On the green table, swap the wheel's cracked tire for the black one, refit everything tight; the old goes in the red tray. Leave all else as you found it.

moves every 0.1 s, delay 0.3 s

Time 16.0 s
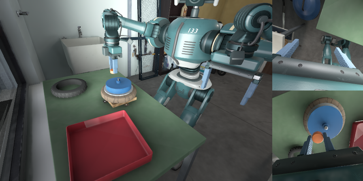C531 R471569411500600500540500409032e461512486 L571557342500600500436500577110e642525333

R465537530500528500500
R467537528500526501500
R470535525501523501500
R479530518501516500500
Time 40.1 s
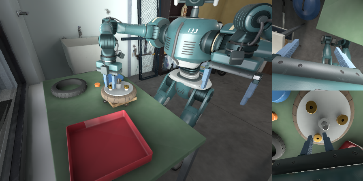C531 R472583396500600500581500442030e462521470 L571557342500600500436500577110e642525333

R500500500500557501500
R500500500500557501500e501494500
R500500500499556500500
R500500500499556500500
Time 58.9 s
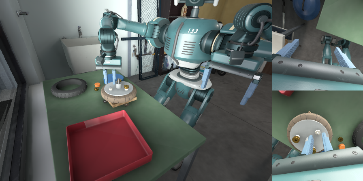C531 R472578396500600500400500499027e464514470 L571557342500600500436500577110e642525333

R500517500
R500510500
R500504500
hold
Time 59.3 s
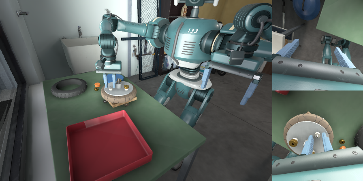C531 R472584396500600500400500498027e463518470 L571557342500600500436500577110e642525333

R500500500500500500496
hold
R500500500500500500496
hold
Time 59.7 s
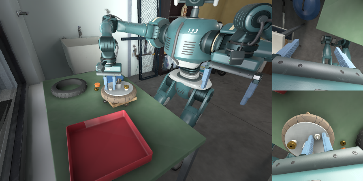C531 R472585396500600500400500498023e463518470 L571557342500600500436500577110e642525333

R500500500500500500496
hold
R500500500500500500496
hold
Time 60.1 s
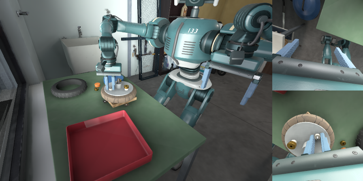C531 R472585396500600500400500498017e463518470 L571557342500600500436500577110e642525333

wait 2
R500494500
R500488500
R499478500500501500500
R497472501500504500500
R489477504500517500500
R479490507500530500500e500491507
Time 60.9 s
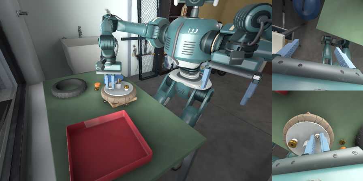C531 R472582396500600500400500499016e463516470 L571557342500600500436500577110e642525333

R471502510500541500500
R466510511500548500500
R465519511500551500500
R465526511500550501500
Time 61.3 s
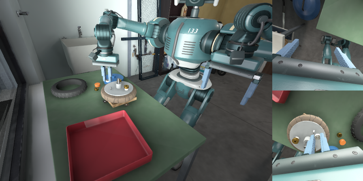C531 R465574398500600500404500529016e463513473 L571557342500600500436500577110e642525333

R468536511500546501500
R473543509500539501500
R482541506500527501500
R490531503500514501500
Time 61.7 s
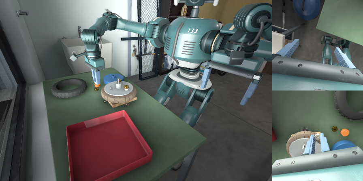C531 R451583403500600500449500586016e461518476 L571557342500600500436500577110e642525333

R496520502500506501500
R499512501
R500505500
hold
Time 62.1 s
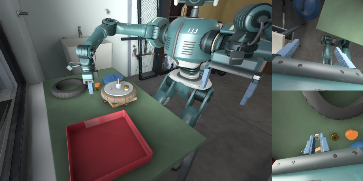C531 R444599405500600501481499598016e461525475 L571557342500600500436500577110e642525333

hold
R501500500500500500510
R501500500500500500508
hold
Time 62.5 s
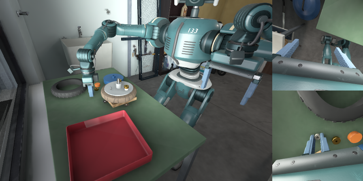C531 R444601405500600500482500598016e461525475 L571557342500600500436500577110e642525333

hold
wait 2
R500492499
R500480499
R502464499500501500500e501481503
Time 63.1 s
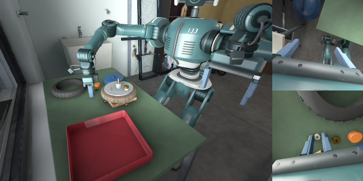C531 R444601405500600500482500598024e461525475 L571557342500600500436500577110e642525333

R507453499500504500508e502475504
R523453496499514500500e504471506
R540462493500524500500
R551469491500530500500
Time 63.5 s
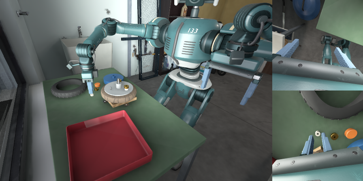C531 R444590405499600500483500599024e461518476 L571557342500600500436500577110e642525333

R557473489500533500500
R561481489500536499500
R561490489500537499500
R554500491500534500500
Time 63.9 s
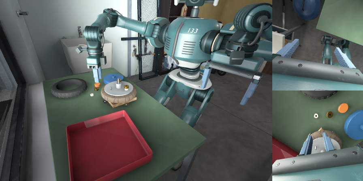C531 R462574402499600500519501598032e464507476 L571557342500600500436500577110e642525333

R543508493500527500500
R527515495500516499500
R511518498500507499500
R502513500
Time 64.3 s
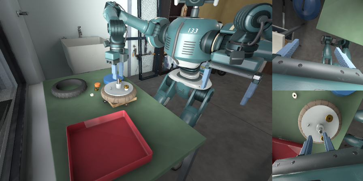C531 R486571398499600500564500577032e468501468 L572557342500600500436500577110e642525333

hold
hold
hold
R501506500500510500500
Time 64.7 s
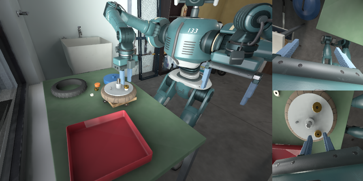C531 R491577397500600500571500570032e468503466 L571557342500600500436500577110e642525333

R501512500500518500500
R501516500500514500500
R500515500500505500493
R500509500
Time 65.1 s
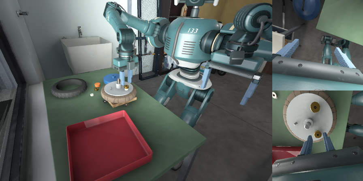C531 R492579397500600500580500560032e468503466 L571557342500600500436500577110e642525333

Re501498499
R500500500500500500493
hold
hold
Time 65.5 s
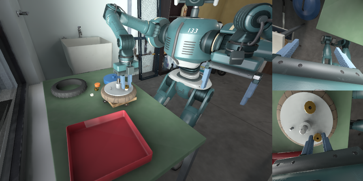C531 R492583397500600500582500557025e468505465 L571557342500600500436500577110e642525333

hold
R500500500500500500493
R500500500500500500504
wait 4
R500500500500477500500
R500500500500453500500
R500500500500444500500
R500500500500444499500
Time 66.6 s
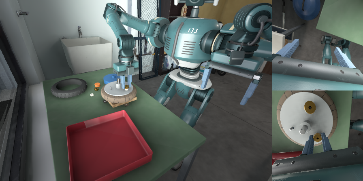C531 R492583397500600500575500566024e468505465 L571557342500600500436500577110e642525333

R500500500500444499500
R500500500500443499500
R500500500500443500500e499504500
R500500500500444500500
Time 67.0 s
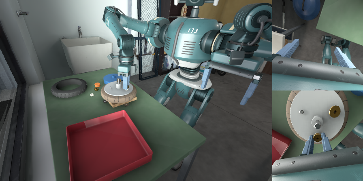C531 R492583397500600500501500600024e466509466 L571557342500600500436500577110e642525333

R500500500500444500500
R500500500500443500500
R500500500501443500500
R500500500501443500500
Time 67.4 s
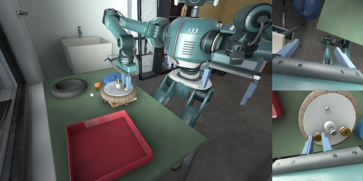C531 R492583397500600500427500568024e465512466 L571557342500600500436500577110e642525333

R500500500500443499500
R500500500500443499500e499503501
R500500500500444500500
R500500500500444500500
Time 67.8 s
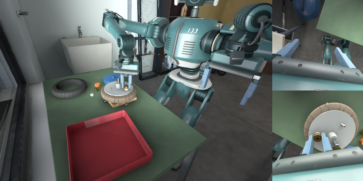C531 R492583397500600500400500491024e465515466 L571557342500600500436500577110e642525333

R500500500501443499500
R500500500501443500500
R500500500501443500500
R500500500501444499500
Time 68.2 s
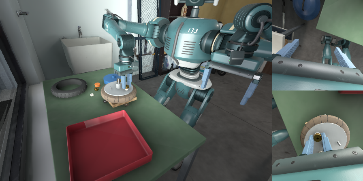C531 R492583397500600500439500420024e464517467 L571557342500600500436500577110e642525333

R500500500501443499500e500502499
R500500500501443499500
R500500500500444500500
R500500500500444500500
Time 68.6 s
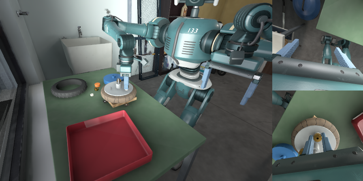C531 R492583397500600500519500402024e464519467 L571557342500600500436500577110e642525333

R500500500501443500500
R500500500501443500500e500500500
R500500500500443500500
R500500500500447500510
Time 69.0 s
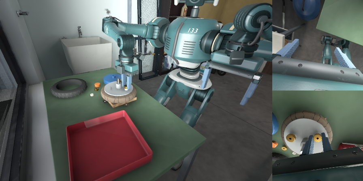C531 R492583397500600500585500448024e463521467 L571557342500600500436500577110e642525333

R500500500500467500507
R500500500501488500500
hold
R501500500500504500500
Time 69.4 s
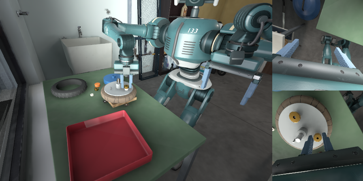C531 R492583397500600500599500515031e463522467 L571557342500600500436500577110e642525333

R500500500499523500500
R500500500500544500500
R500500500500555500500
R500500500500556500500e501495499
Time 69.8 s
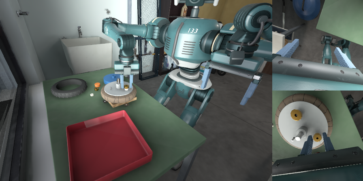C531 R492583397500600500600500503031e463522467 L571557342500600500436500577110e642525333

R500500500500556500500
R500500500500557501500
R500500500500557501500
R500500500500556500500e501494500
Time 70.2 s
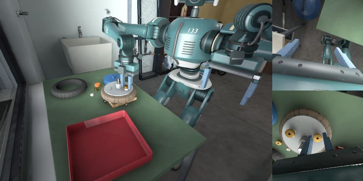C531 R492583397500600500571500430031e464520467 L571557342500600500436500577110e642525333

R500500500499556500500
R500500500499557501500
R500500500500557501500
R500500500500557500500
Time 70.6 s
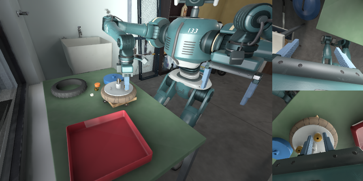C531 R492583397500600500495500400031e464518466 L571557342500600500436500577110e642525333

R500500500500556500500e501493500
R500500500500556500500
R500500500500557500500
R500500500500556501500
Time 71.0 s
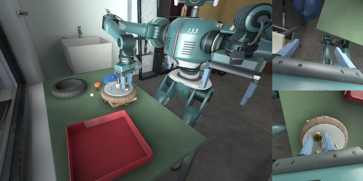C531 R492583397500600500423500437031e464517466 L571557342500600500436500577110e642525333

R499500500500556501500e502492500
R500500500499557501500
R500500500499557500500
R500500500500556500500
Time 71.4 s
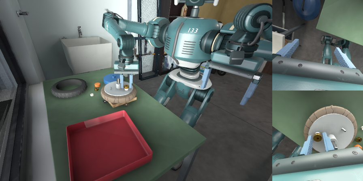C531 R492583397500600500401500515031e465514466 L571557342500600500436500577110e642525333

R499500500500557500500
R500499500500557500500e503491498
R501500500500557500500
R500500500500557501500
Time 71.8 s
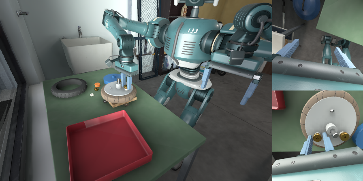C531 R491583397500600500445500583031e466512466 L571557342500600500436500577110e642525333

R500500500500556501500
R500500500500556500500
R500500500500557500500e504489499
R500500500500552500500
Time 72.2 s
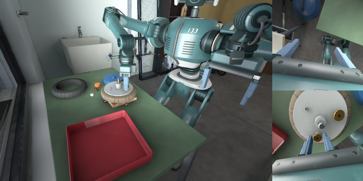C531 R492583397500600500525500597031e467508465 L571557342500600500436500577110e642525333

R500500500500533500500
R500500500
R500500500500502500500
R500500500500500500493
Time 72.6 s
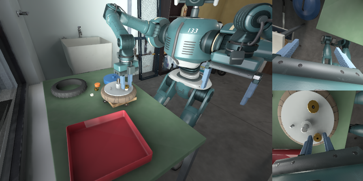C531 R492583397500600500581500558031e468505465 L572557342500600500436500577110e642525333

hold
R500500500500500500493
R500500500500500500493
hold
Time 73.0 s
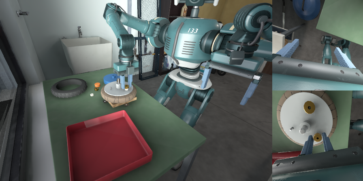C531 R492583397500600500583500556025e468505465 L571557342500600500436500577110e642525333

R500500500500500500493
R500500500500500500504
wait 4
R500500500500477500500
R500500500500453500500
R500500500500443500500
R500500500500444499500
